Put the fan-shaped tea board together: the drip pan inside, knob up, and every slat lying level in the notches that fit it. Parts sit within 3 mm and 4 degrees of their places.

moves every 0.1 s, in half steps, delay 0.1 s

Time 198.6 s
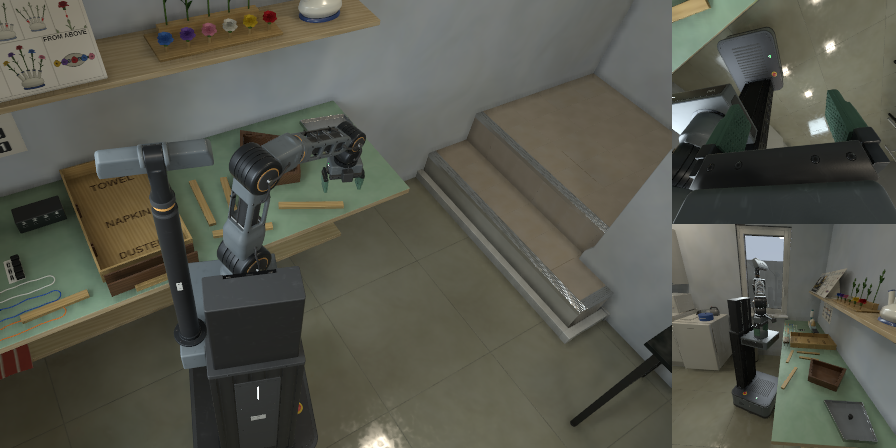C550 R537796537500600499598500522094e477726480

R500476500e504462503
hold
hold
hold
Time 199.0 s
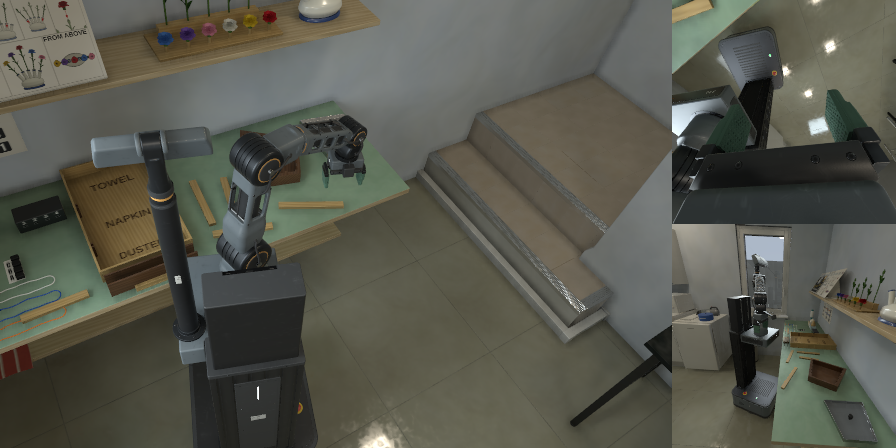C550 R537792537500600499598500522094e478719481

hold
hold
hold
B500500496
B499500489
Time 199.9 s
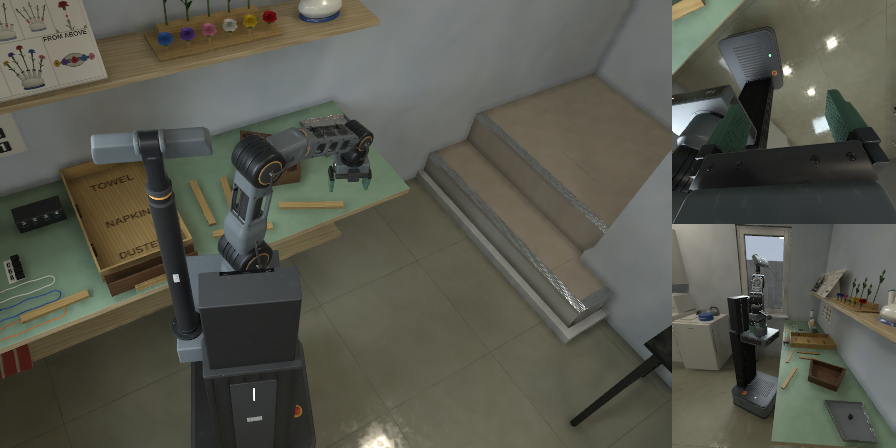C550 R542792532500600499599500515094e479719480

B495500454
R502498499 B495500448
B494500442
R500500500 B493500436
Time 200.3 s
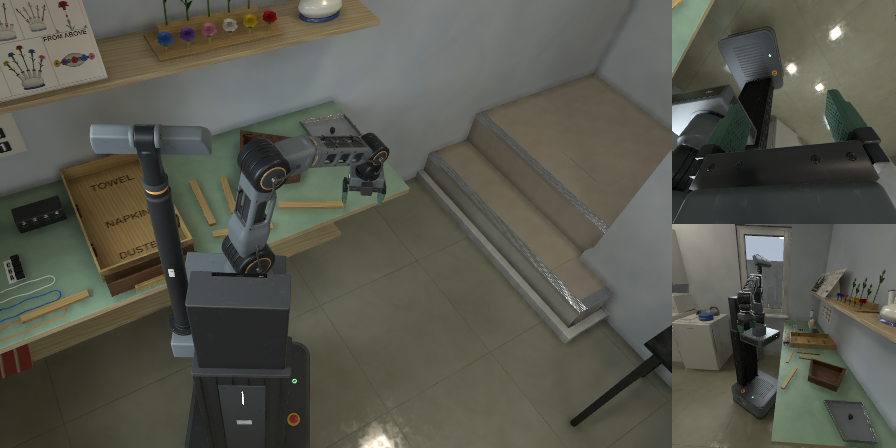C550 R555792516500600499600500498094e483719475

B493500432
B493501428
R500500500 B492501425
B492501423
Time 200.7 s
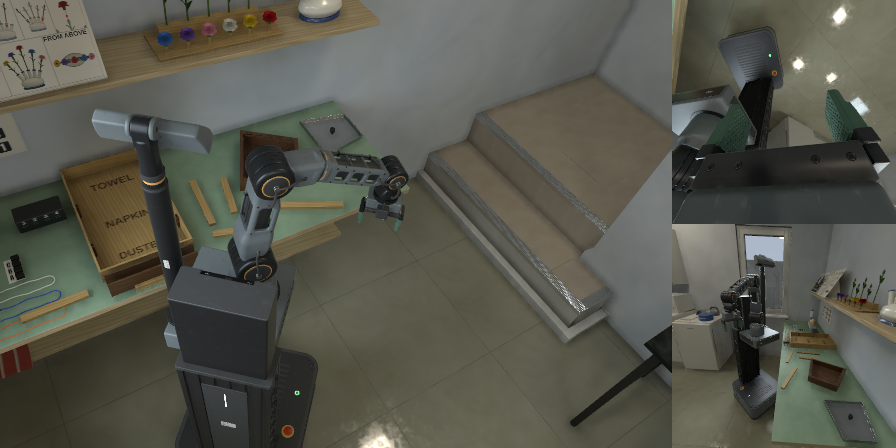C550 R564792497500600499598500479094e486719471

B492501420
B491501418
B491501418
B491501417
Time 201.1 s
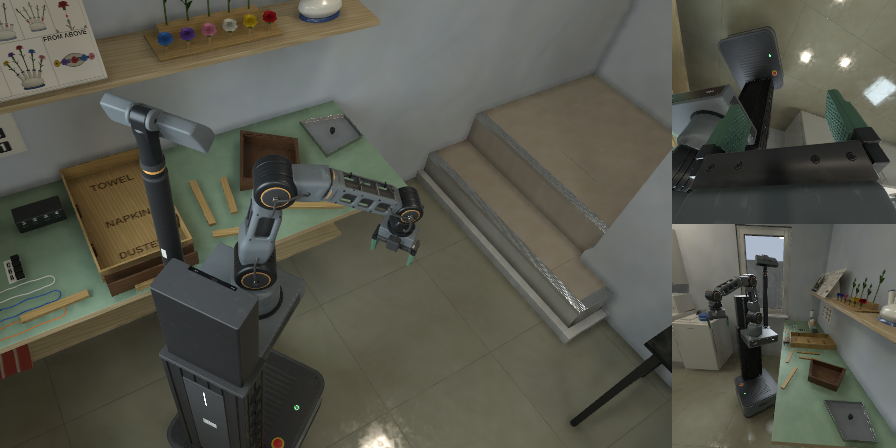C550 R571792469500600499590500455094e489719464

B492501420
B492501421
B492501424
B492501425
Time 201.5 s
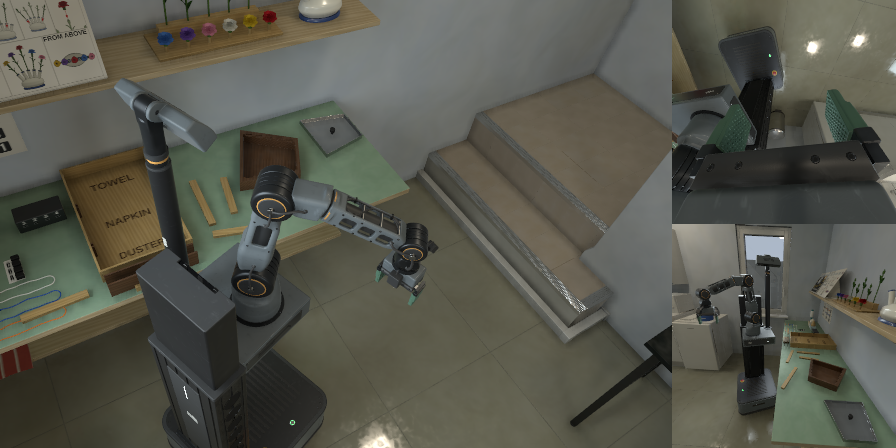C550 R571792437500600500574500432094e491719454

B493501429
B493501434
B494501439
B494501444
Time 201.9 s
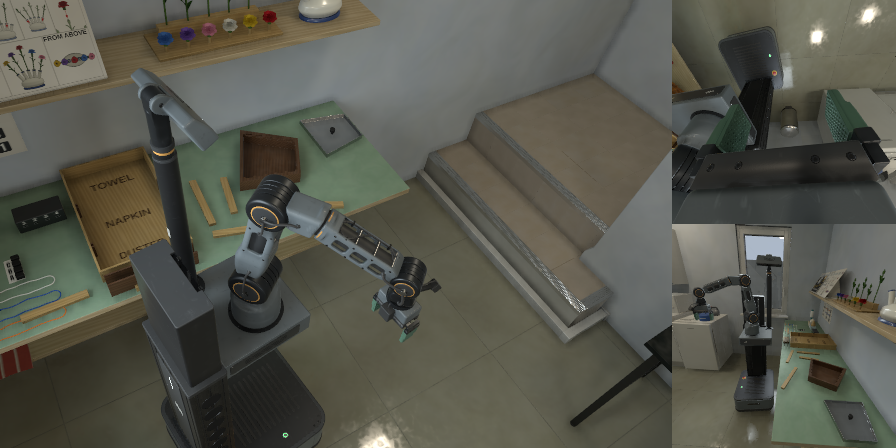C550 R565792414500600500558500419094e490719447

B495501450
B496501456
B496500462
B497500470
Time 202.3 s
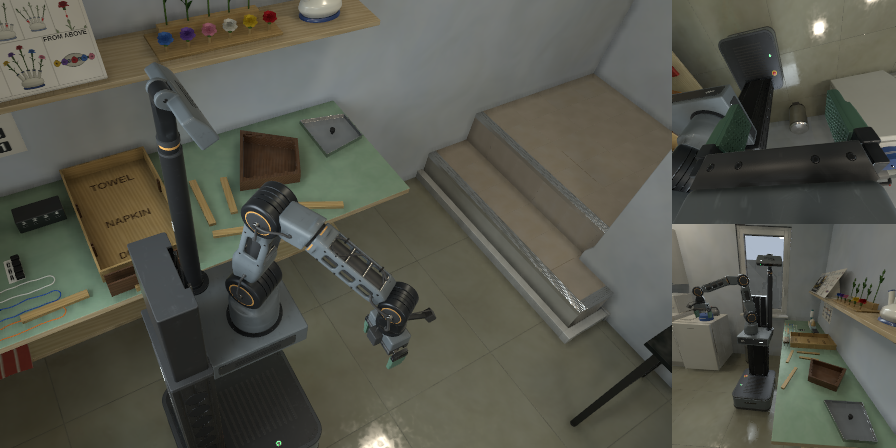C550 R559792401499600500547500412094e489719443

B498500477
R501500502 B498500483
R502500504 B499500490
B500500498
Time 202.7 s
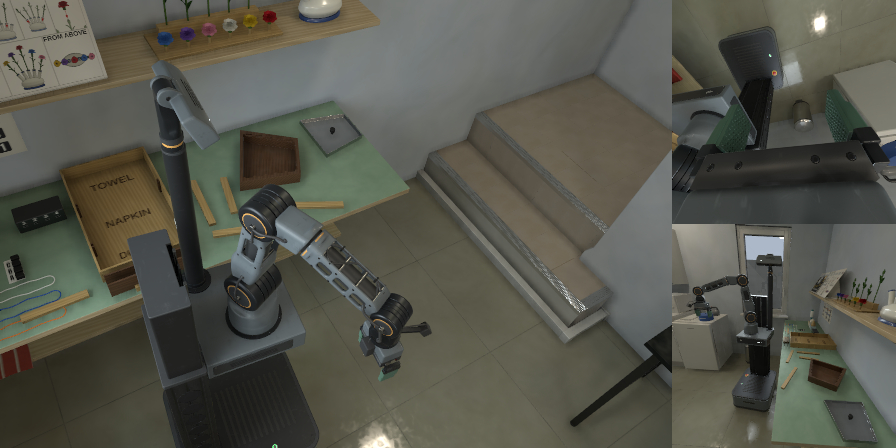C550 R555792395499600500541500409094e488719441

B503500506
B506500513
R502500499 B510501520
B513501526
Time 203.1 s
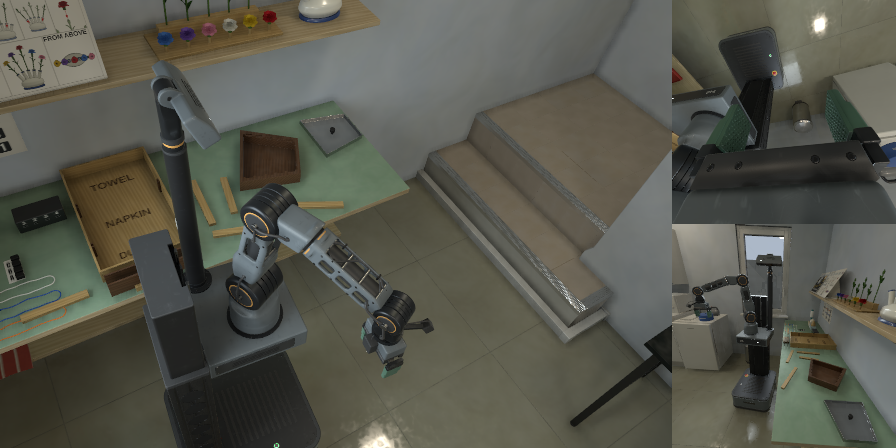C550 R559792399500600500544500410094e490719443

R501500502 B516501531
B519501536
B522501541
B524501548
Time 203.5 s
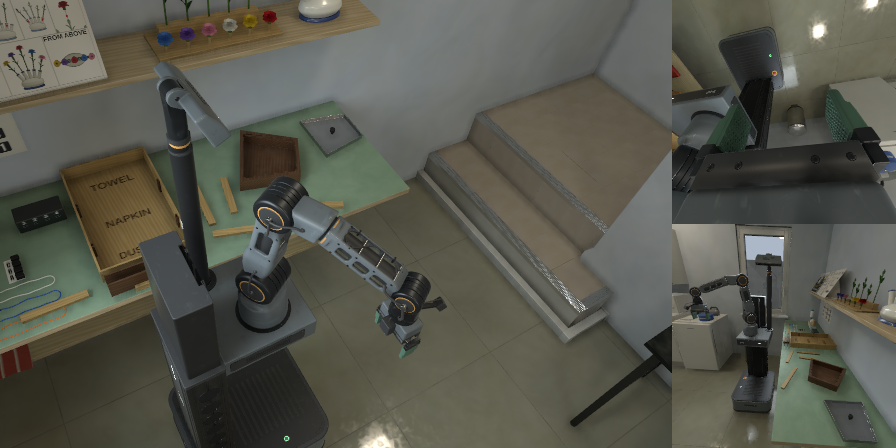C550 R569792412500600500553500415094e495719448

B527502553
B530502559
R502500504 B531502561
B533502565
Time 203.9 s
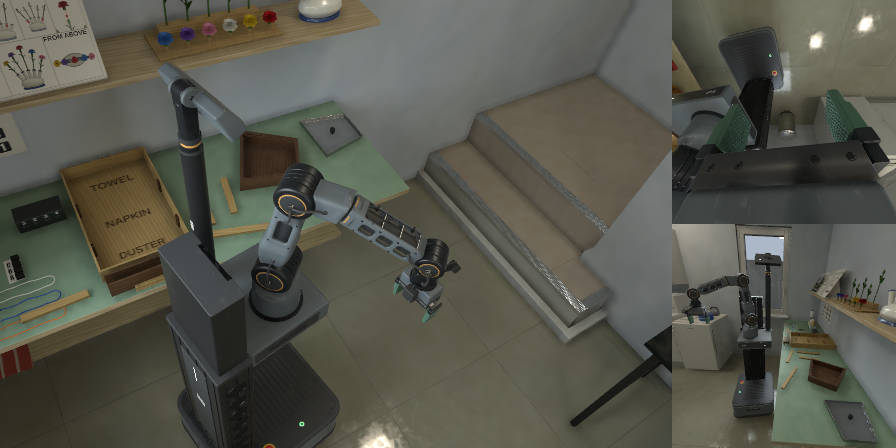C550 R583792437500600500567500426094e504719459

B535502569
B537503573
B538503577
B540503579
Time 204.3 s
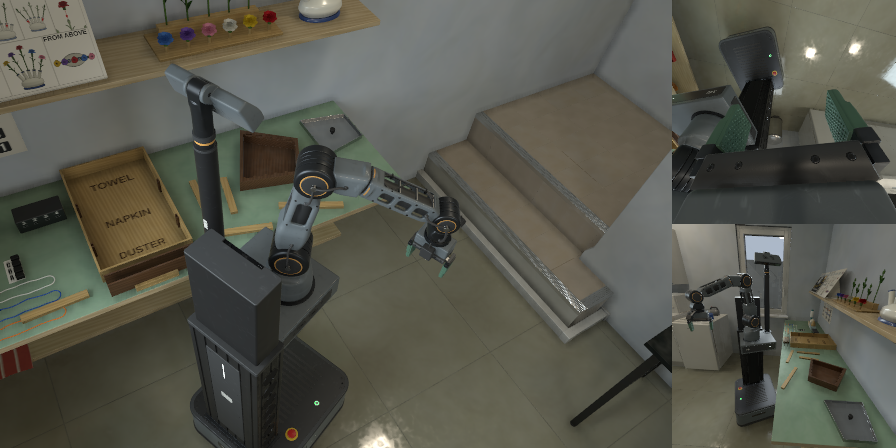C550 R596792477500600499584500445094e514719479

B540503580
B540503581
B541504582
B541504582
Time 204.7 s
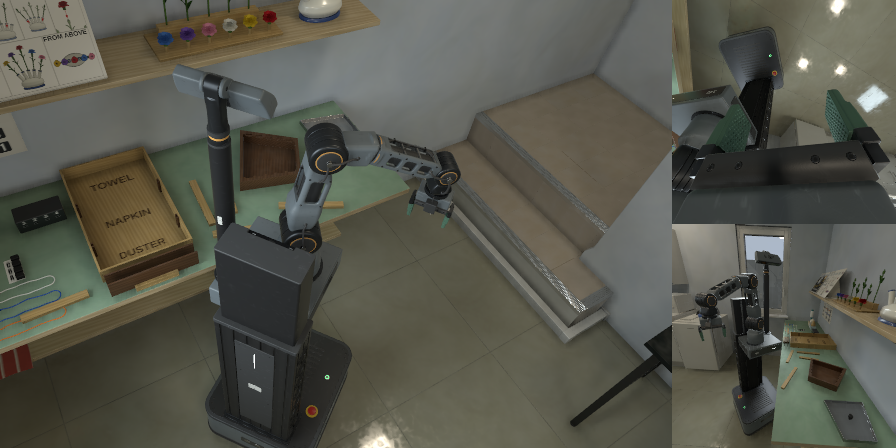C550 R598792518500600499595500468094e519719500

B540504580
B540504578
B539504577
B537503573
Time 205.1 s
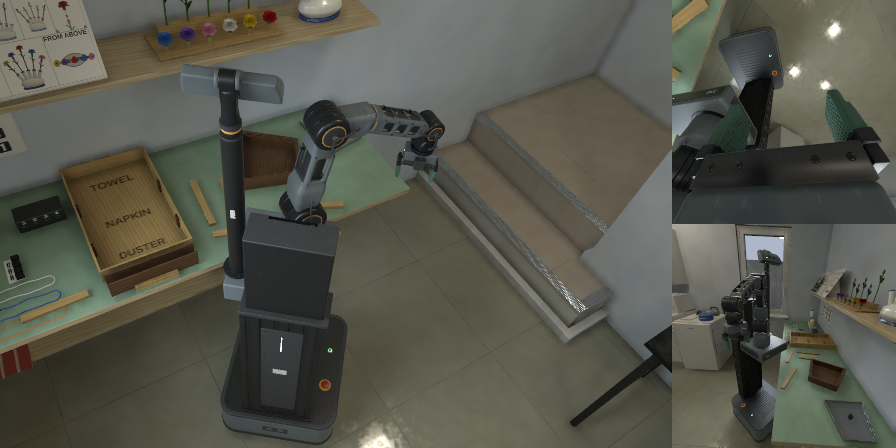C550 R592792555500600499600500490094e518719517

B536503569
B535503568
B532503564
B530503558
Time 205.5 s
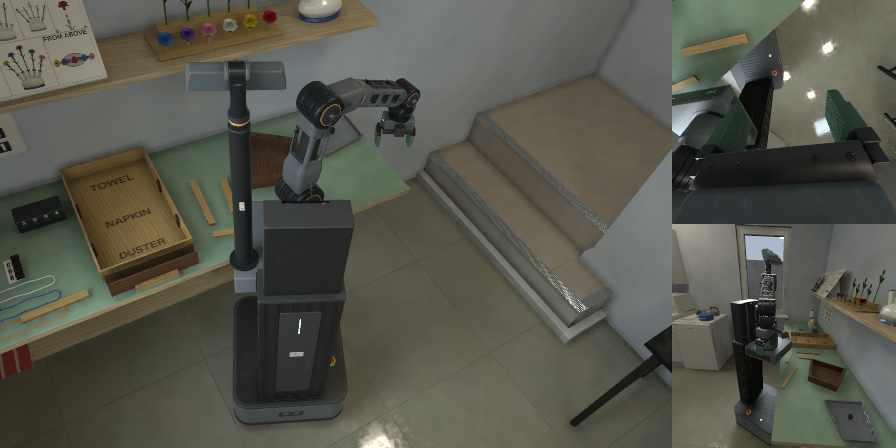C550 R577792589500600499599500513094e514719535

B528502553
B526502547
B524502542
B521501537
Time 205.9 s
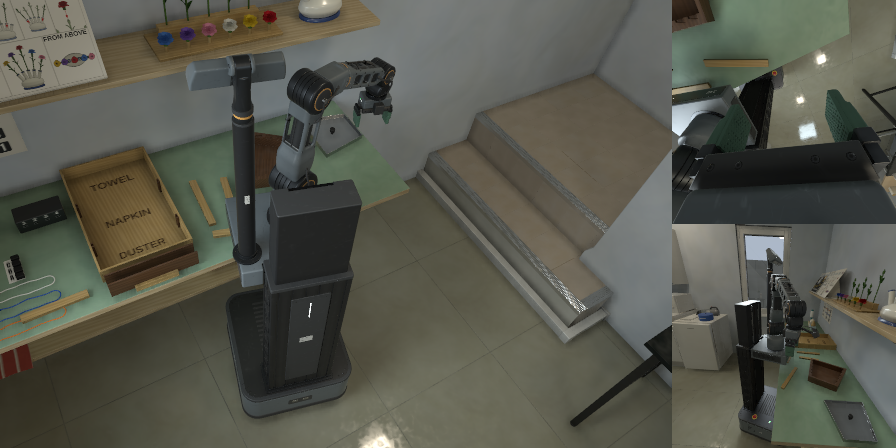C550 R558792614500600499595500532094e505719552

R502500499 B517501529
B514501525
B511501521
B507501516
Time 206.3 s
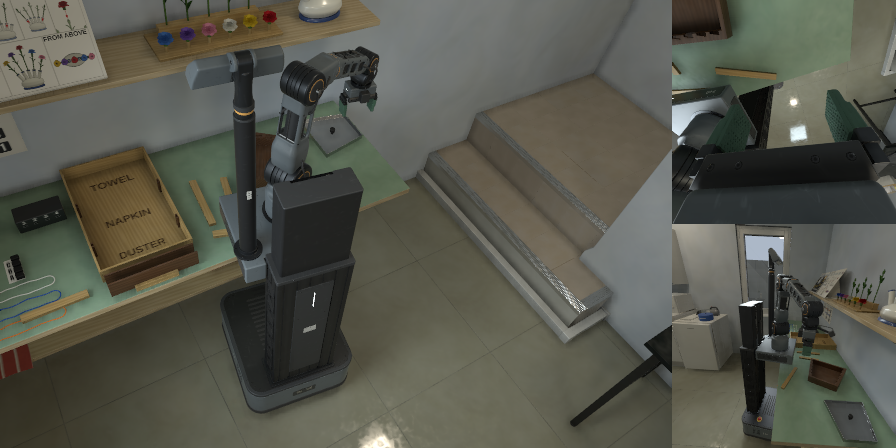C550 R549792624500600499592500539094e502719557

B504501510
hold
hold
hold
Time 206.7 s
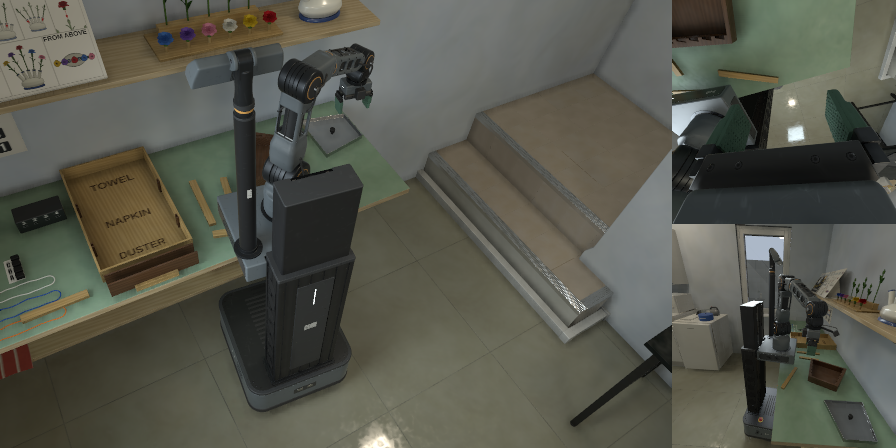C550 R547792627500600499591500541094e500719559

hold
R500500500
hold
hold
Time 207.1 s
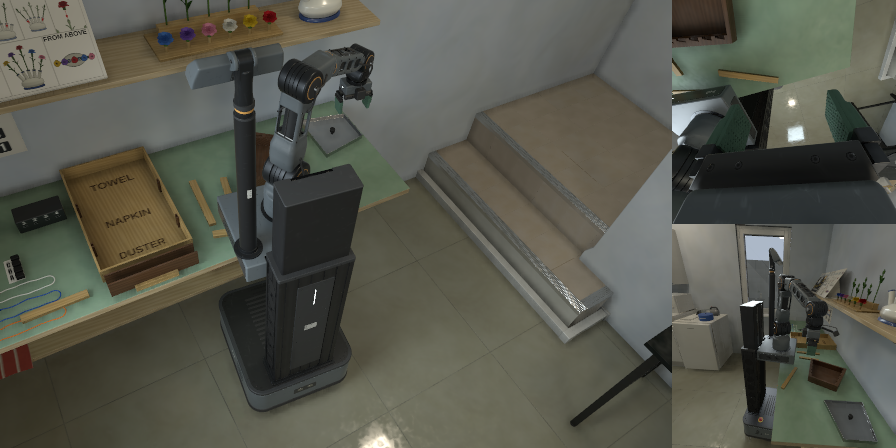C550 R546792627500600499591500541094e500719559

hold
R498512513500502500460 B500500500
R495526528500502500460
R492546548500504500460
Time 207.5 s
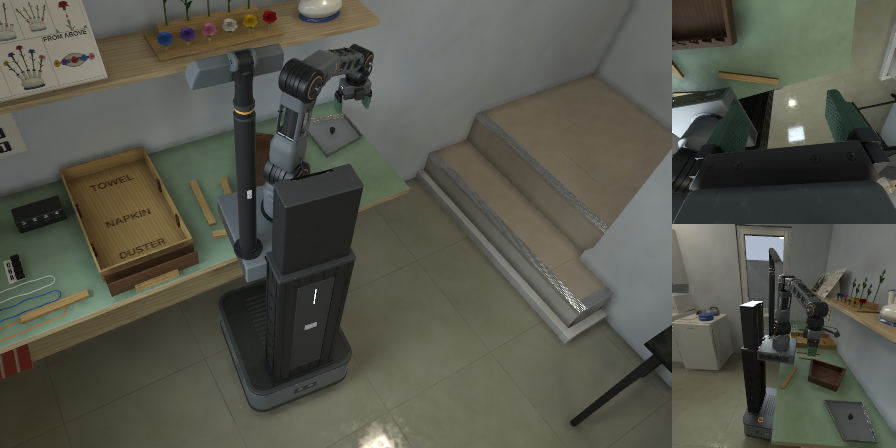C550 R546795630500600499591500541092e501720562

R490562565500506500460
R488576577500508500460
R487582585500508500465
R486584587503508501500
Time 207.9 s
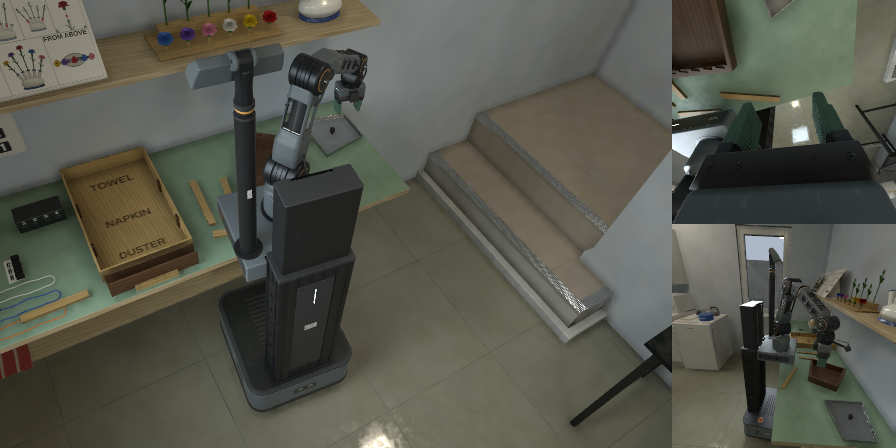C550 R543810646500600499593500536056e508725578

R486586587503508501500
R486586587502508499500
R485584588502508499500
R485584588502508499500
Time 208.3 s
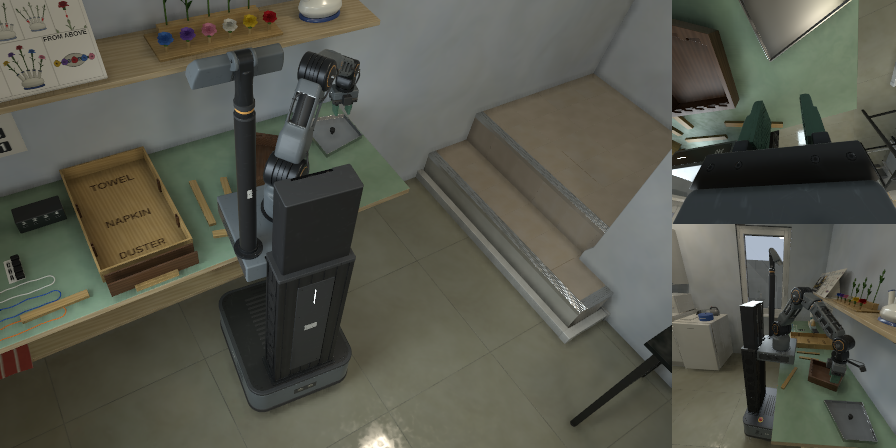C550 R541827663500600499595500530039e512734593

R486584587503508501500
R486586587503508501500
R485584586502508499500
R487580576502508499500
